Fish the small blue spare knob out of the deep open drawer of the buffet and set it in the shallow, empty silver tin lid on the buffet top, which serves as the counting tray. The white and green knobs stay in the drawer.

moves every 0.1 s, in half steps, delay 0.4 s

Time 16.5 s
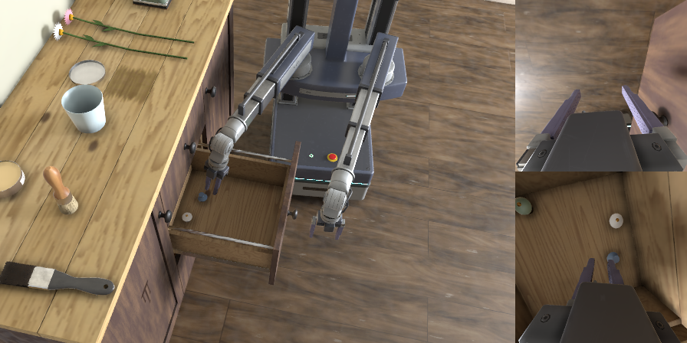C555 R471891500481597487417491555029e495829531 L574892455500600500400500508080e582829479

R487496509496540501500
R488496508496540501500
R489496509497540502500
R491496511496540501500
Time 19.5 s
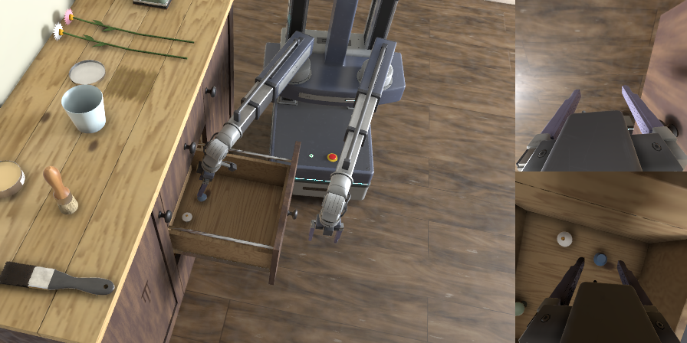C555 R460896508471596501504500600063e491837529 L574899455500600500400500508080e582837479

R500552500e503548501 L501554502e500548500
R501544502e506548501 L500546500e500548500
R503528501e507532503 L500530500e500532500
hold
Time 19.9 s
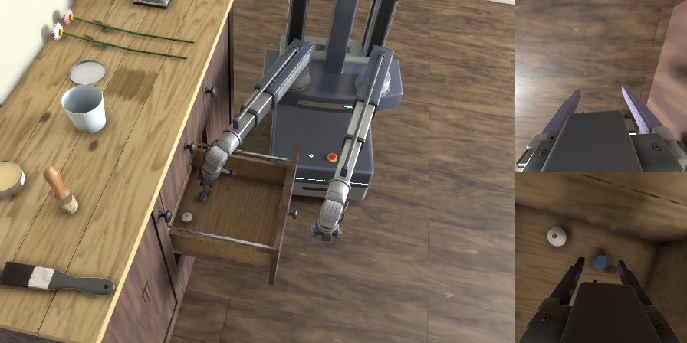C555 R460908508472596501504500600063e490847529 L574910455500600500400500508080e582847478

R500496500
hold
hold
hold
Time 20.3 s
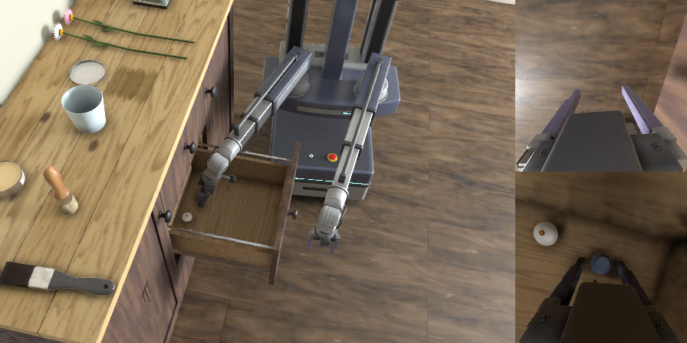C555 R460916508471596501504500600063e491856529 L574919455500600500400500508080e582856479

R500496500500500500460
R500496500500500500460
R500496500500500500460
R500496500500500500463
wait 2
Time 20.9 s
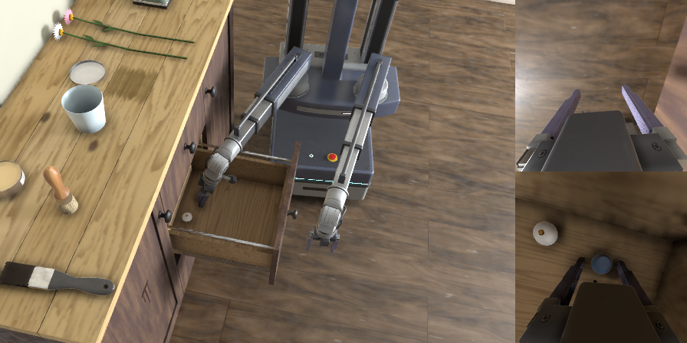C555 R460916508471596501504500600063e491856529 L574919455500600500400500508080e582856479

hold
hold
hold
hold
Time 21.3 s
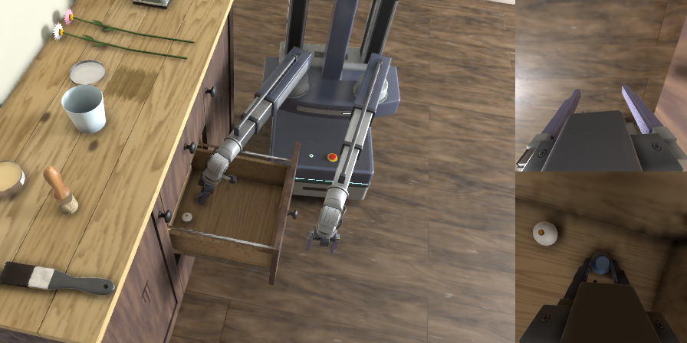C555 R460916508471596501504500600038e491856529 L574919455500600500400500508080e582856479

R500492500 L500492500
R500482500e501484502 L500482500e500484500
R501472502e501474502 L501472502e500474500
R501470502e501474502 L501472502e500474500
L500482500
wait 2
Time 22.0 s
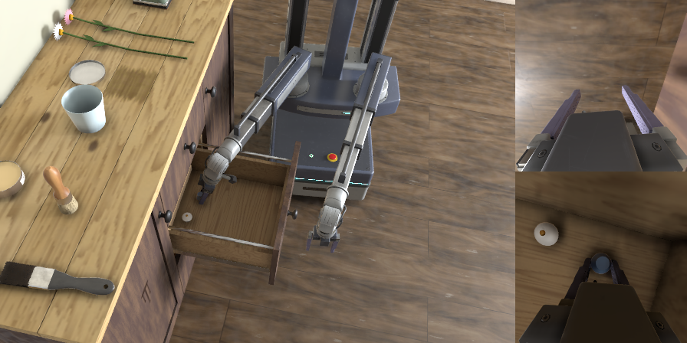C555 R460915508471596501504500600037e491855529 L574918455500600500400500508080e582855479

hold
hold
R533496492
R568496486
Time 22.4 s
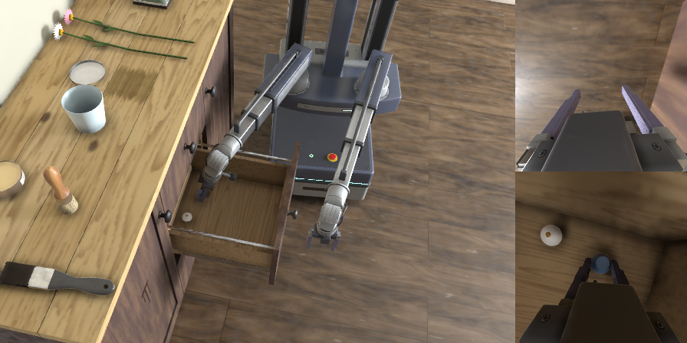C555 R460912508471596501504500600037e491852529 L574914455500600500400500508080e582852479

R587496483
R581498485
R553498489 L501498502
hold
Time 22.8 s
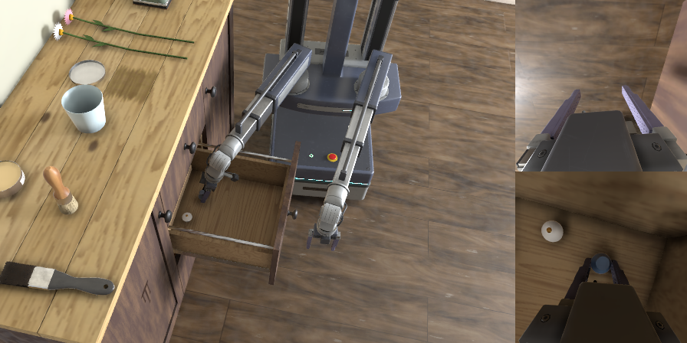C555 R464912507471596501504500600037e493852529 L574914455500600500400500508080e582852479

hold
hold
R500496500 L502496499
R500490500 L502490499
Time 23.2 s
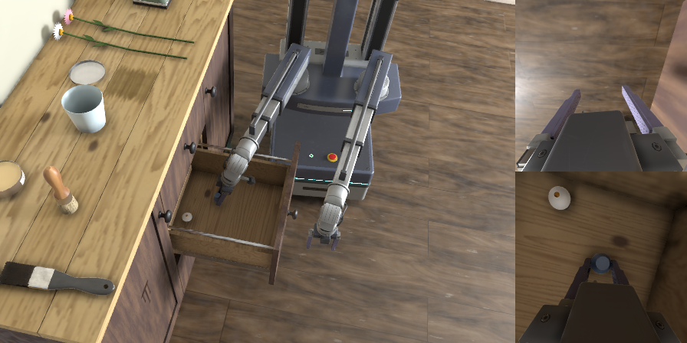C555 R477912504471596501504500600037e506852527 L574914455500600500400500508080e582852479

R500480500e501484502 L500482500e500484500
R500472500e501474502 L501472502e500474500
R500462500e501466502 L501464502e500466500
R501454502e501458502 L500454500e500458500
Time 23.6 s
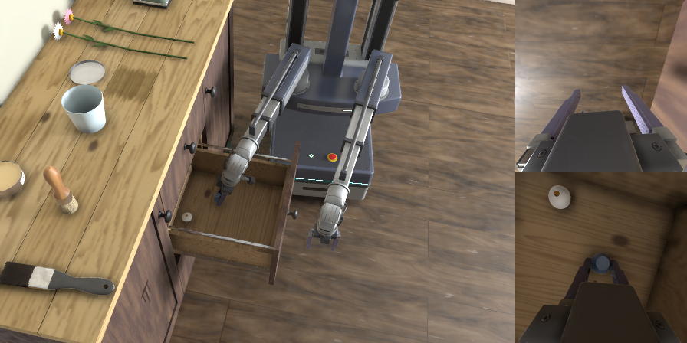C555 R477912504471596501504500600037e506852526 L574914455500600500400500508080e582852479

R501446502e504454502 L500448500e500454500
R501440502e507452503 L500440500e500452500
R500436500e508452502 L501436502e500452500
R500436500e506452501 L500436500e500452500
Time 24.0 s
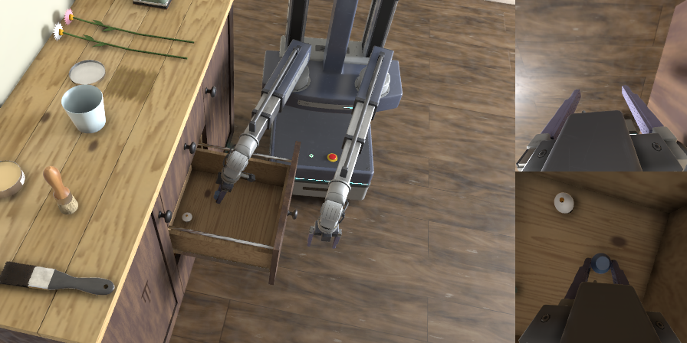C555 R477906504471596501504500600037e506847526 L574909455500600500400500508080e583847479

R500436500499500498500e504452502 L500436500e500452500
R500438500e501452502 L500436500e500452500
R501440502e501452502 L501438502e500452500
R501440502e500452500 L501438502e500452500
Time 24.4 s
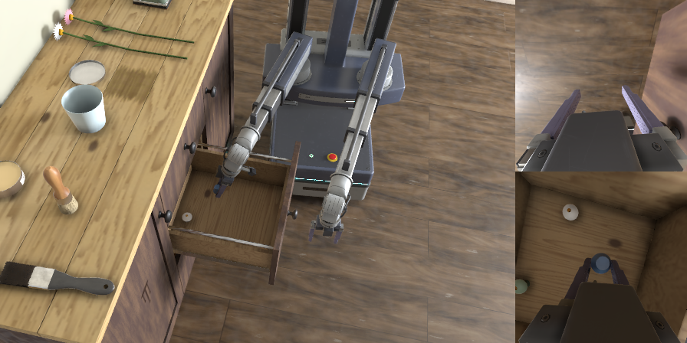C555 R477896504470595501504500600037e506837527 L574899455500600500400500508080e583837479

R501440502e500452500 L500438500e500452500
R500440500e500452500 L500438500e500452500
R500440500e499452498 L500438500e500452500
R500440500e500452500 L501438502e500452500
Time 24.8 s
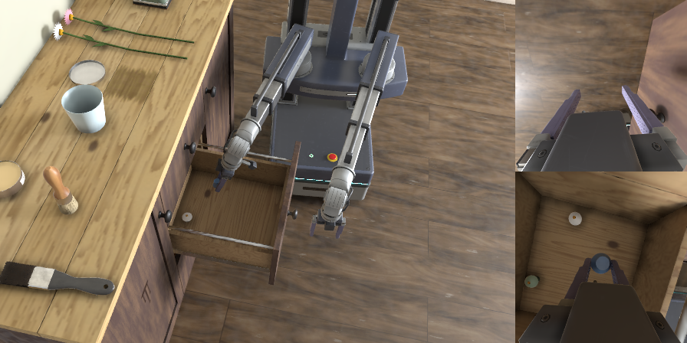C555 R477886504469595501504500600037e507827527 L574889455500600500400500508080e583827479

R500440500e500452500 L501438502e500452500
R500440500e500452500 L501438502e500452500
R501440502e500452500 L500438500e500452500
R501438502e503452501 L500436500e500452500
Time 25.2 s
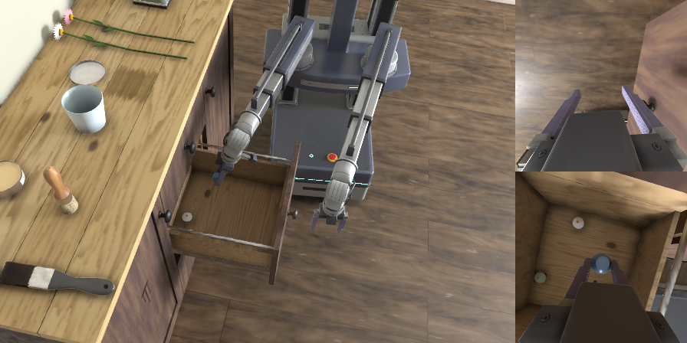C555 R477876504469595501504500600037e506817527 L574879455500600500400500508080e582817479

R501438502e503452501 L500436500e500452500
R500438500e502452499 L501436502e500452500
R500440500e500452500 L501438502e500452500
R500438500e502452499 L501436502e500452500
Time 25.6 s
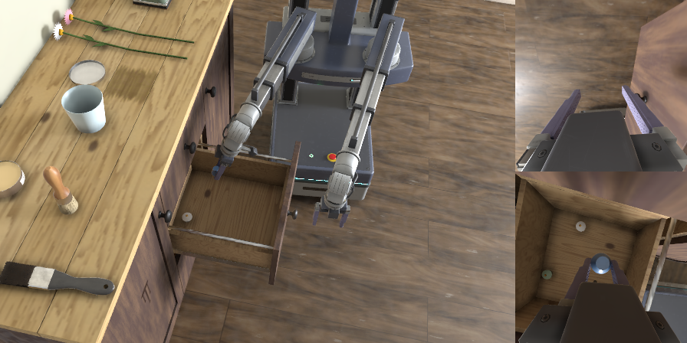C555 R477866504469595501504500600037e506807527 L574869455500600500400500508080e582807479

R501440502e500452500 L500438500e500452500
R503440501e500452500 L500438500e500452500
R501438502e502452499 L500436500e500452500
R500440500e500452500 L501438502e500452500
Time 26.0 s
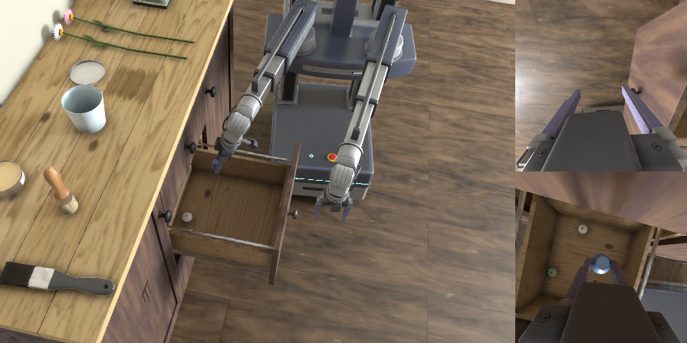C555 R477856504469595501504500600037e506797527 L574859455500600500400500508080e583797479

R500444500e497452499 L501442502e500452500
R501452502e494452499 L503450501e500452500
R501462502e496464501 L502460499e500464500
R501476502e497478499 L500476500e500478500
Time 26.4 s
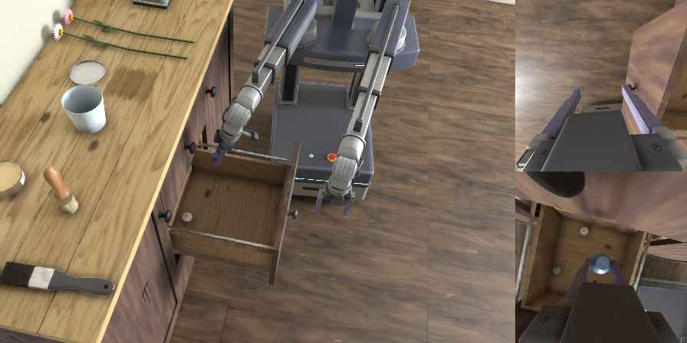C555 R477846504469595501504500600037e507787527 L574849455500600500400500508080e582787479

Re499492498 L500490500e500492500
R500496500 Le500498500
hold
hold
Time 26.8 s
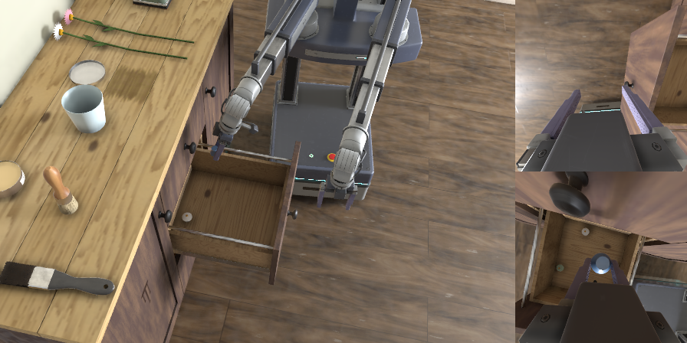C555 R477838504470596501504500600037e506778527 L574841455500600500400500508080e583778479

hold
R501494502 L501494502
R501488502 L501488502
R501480502e500482500 L501480502e500482500
R503470501e500474500 L501470502e500474500
R503462501e500464500 L501462502e500464500
R501452502e502458499 L500452500e500458500
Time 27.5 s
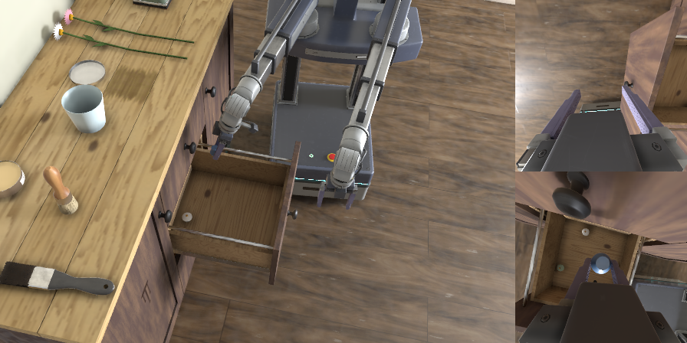C555 R477836504471596501504500600037e506777527 L574839455500600500400500508080e582777479

R500446500e502454499 L500446500e500454500
R500438500e504452499 L500438500e500452500
R500436500e504452499 L501436502e500452500
R501438502e504452499 L501436502e500452500
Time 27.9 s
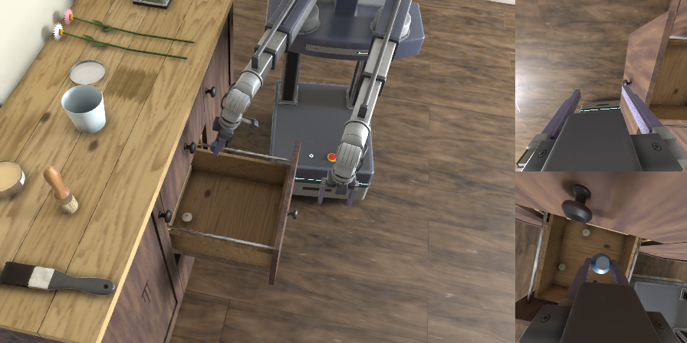C555 R477831504471596501504500600037e506772527 L574833455500600500400500508080e583772479

R501440502e500452500 L501438502e500452500
R501438502e502452499 L501436502e500452500
R501440502e500452500 L501438502e500452500
R500440500e500452500 L500438500e500452500
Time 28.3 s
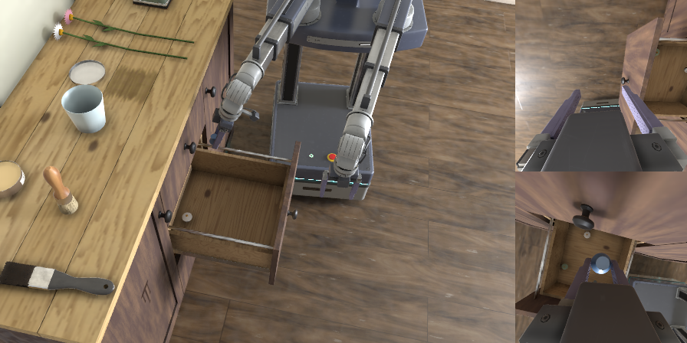C555 R477822504469595501504500600037e506762527 L574825455500600500400500508080e582762479

R500440500e500452500 L500438500e500452500
R501440502e500452500 L500438500e500452500
R501440502e503452501 L501438502e500452500
R503438501e502452499 L503438501e500452500
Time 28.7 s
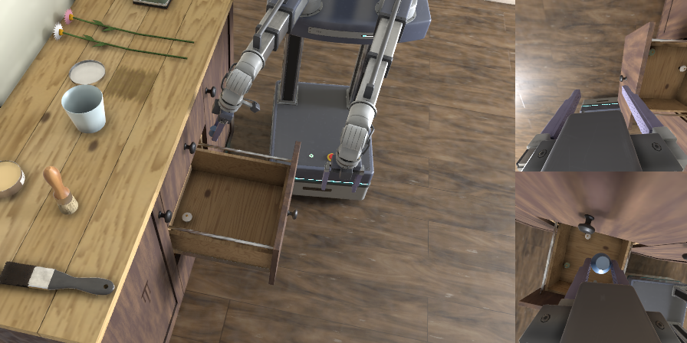C555 R477810504469595501504500600037e507752527 L574813455500600500400500508080e583752479

R502438499e502452499 L503436501e500452500
R501440502e500452500 L501438502e500452500
R501440502e500452500 L501438502e500452500
R501436502e501452502 L501434502e500452500
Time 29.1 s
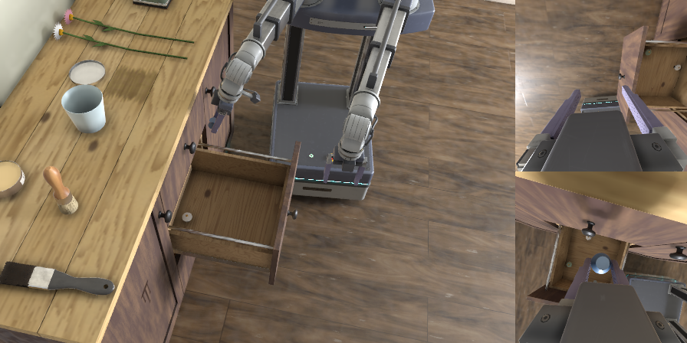C555 R477800504469595501504500600037e506742527 L574803455500600500400500508080e582742479

R501438502e502452499 L500436500e500452500
R501440502e500452500 L500438500e500452500
R500440500e499452498 L501438502e500452500
R500438500e500452500 L501436502e500452500
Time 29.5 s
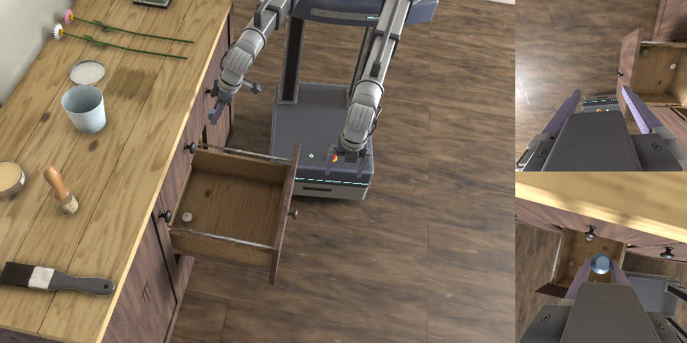C555 R477790504469595501504500600037e506732527 L574793455500600500400500508080e582732479

R501440502e500452500 L501438502e500452500
R501438502e503452501 L501436502e500452500
R501438502e500452500 L501436502e500452500
R501440502e500452500 L501438502e500452500
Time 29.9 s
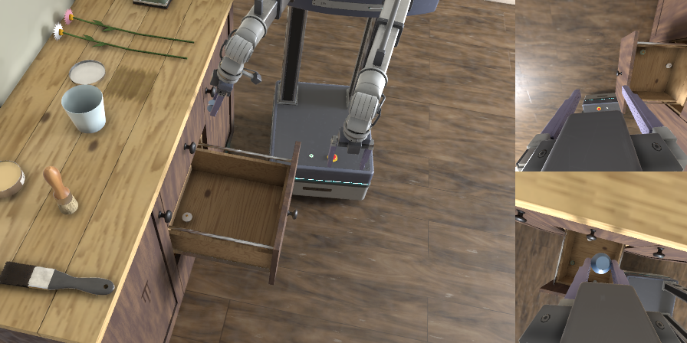C555 R477780504469595501504500600037e506722527 L574783455500600500400500508080e582722479

R501444502e497452499 L502442499e500452500
R501454502e493454500 L502452499e500454500
R501464502e494466499 L501464502e500466500
R503478501e497480499 L501478502e500480500
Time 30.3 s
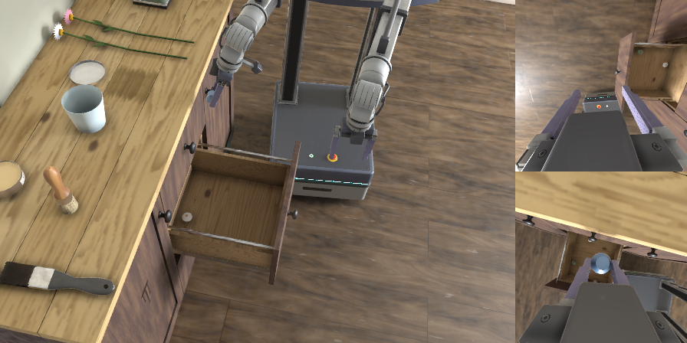C555 R477772504469595501504500600037e507712527 L574775455500600500400500508080e582712479

R502490499e499492498 L501490502e500492500
hold
R501498502
hold
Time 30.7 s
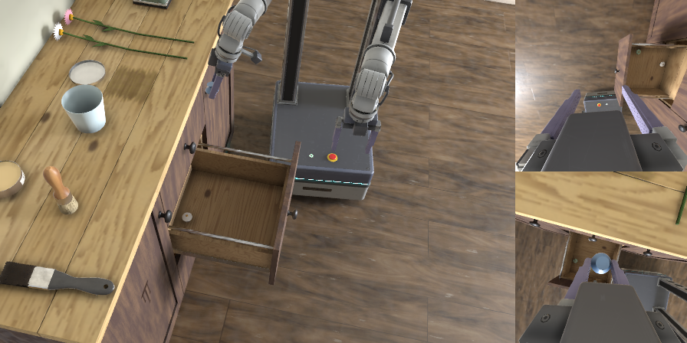C555 R477763504470596501504500600037e506703527 L574766455500600500400500508080e582703479

hold
hold
R480498506
R456498510
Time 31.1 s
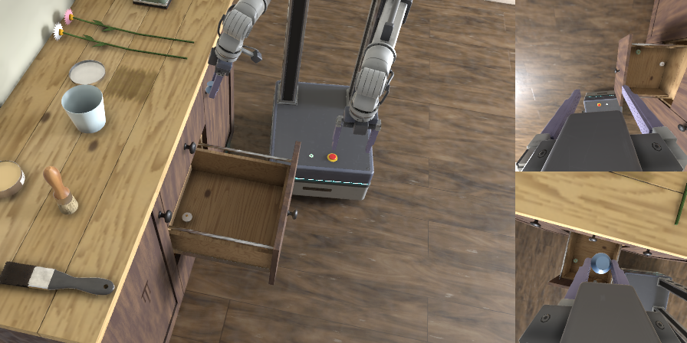C555 R477762504471596501504500600037e506702527 L574765455500600500400500508080e583702479

R427498517
R406498522
R394496525
R394496525
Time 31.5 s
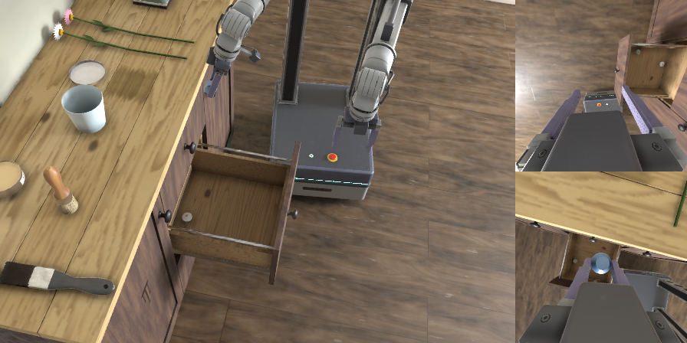C555 R475762505471596501504500600037e505702527 L574765455500600500400500508080e583702479

R397496525
R394496525
R394496525
R396496524
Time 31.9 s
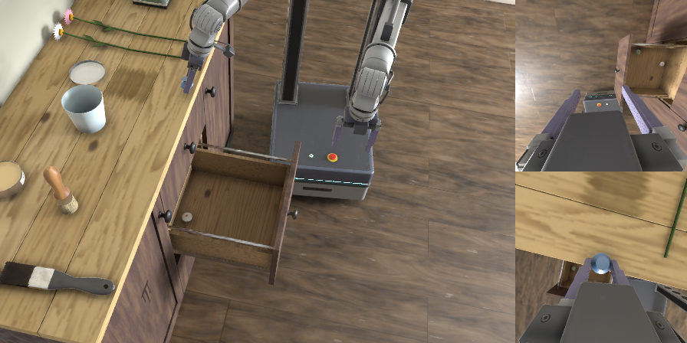C555 R456762509471596501504500600037e490702529 L574765455500600500400500508080e583702479

R397496525
R395496527
R397496525
R396496524
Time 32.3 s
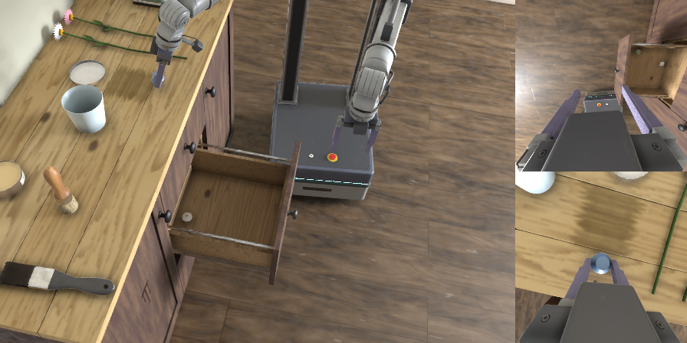C555 R435762514471596501504500600037e471702532 L574765455500600500400500508080e583702479

R396496524
R396496524
R397496525
R398496524
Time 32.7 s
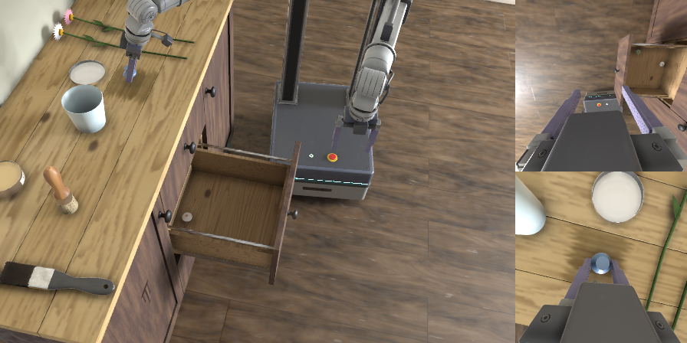C555 R413762519471596501504500600037e452702535 L574765455500600500400500508080e583702479

R418496521
R441496515
R471496507
hold
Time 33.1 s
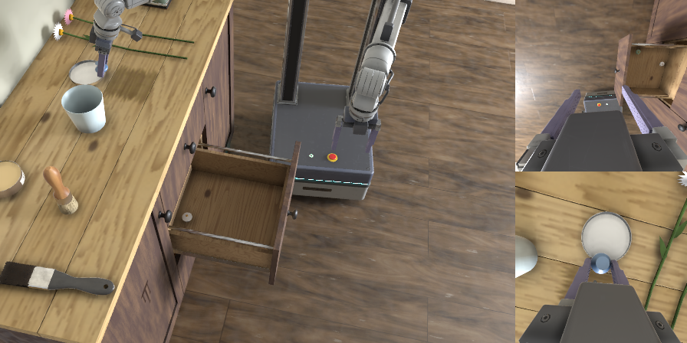C555 R392762523471596501504500600037e432702538 L574765455500600500400500508080e583702479

R501496502
hold
hold
hold
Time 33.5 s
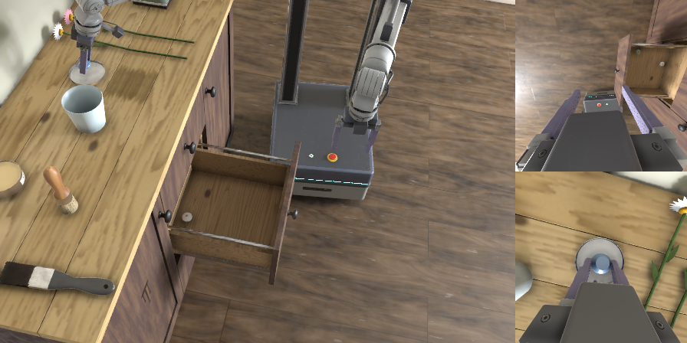C555 R381762526471596501504500600037e420702540 L574765455500600500400500508080e583702479

hold
R504496499
hold
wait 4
R504498502 L503500501
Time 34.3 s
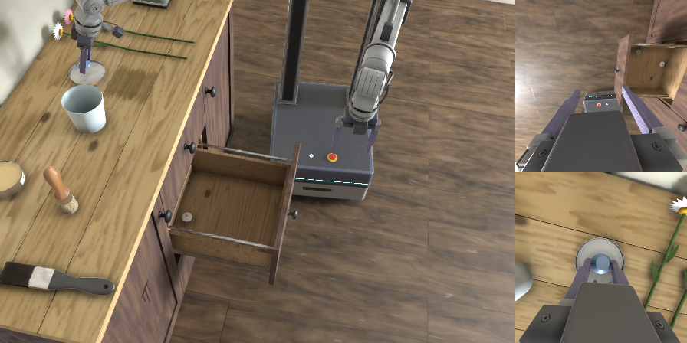C555 R381762526471596501504500600037e420702540 L574765455500600500400500508080e582702479

R504502502 L503502501
R503502501 L503504501
R501504502 L501504502
R501504502 L501506502
R501506502 L501506502
R503506501 L503508501
R503506501 L503508501
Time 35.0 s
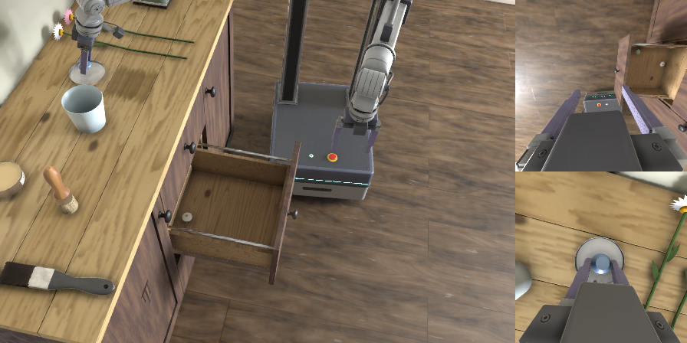C555 R381763526471596501504500600037e420703540 L574765455500600500400500508080e583703479

R503508501 L503508501
R503506501 L503508501
R503508501 L503508501
R503506501 L503508501
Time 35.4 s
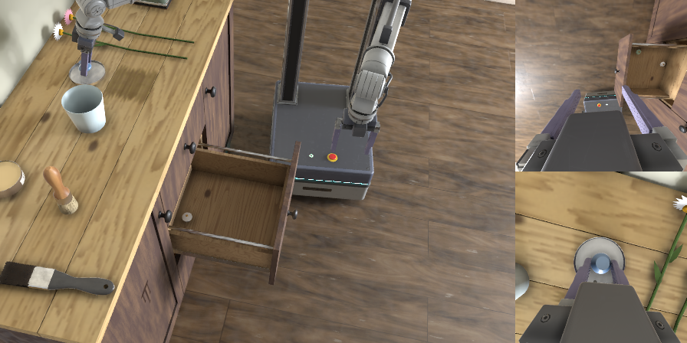C555 R381764526471596501504500600037e420704540 L574767455500600500400500508080e582704479

R503506501 L501508502
R503496501e500498500 L500496500e500498500
hold
hold
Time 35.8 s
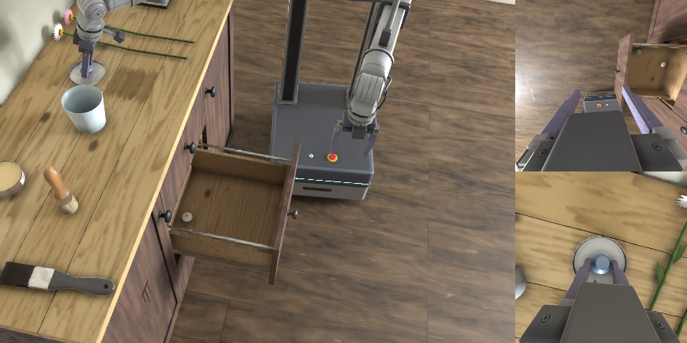C555 R381766526471596501504500600037e420706540 L574769455500600500400500508080e583706479

L503498501
hold
R501496502500500500516
hold
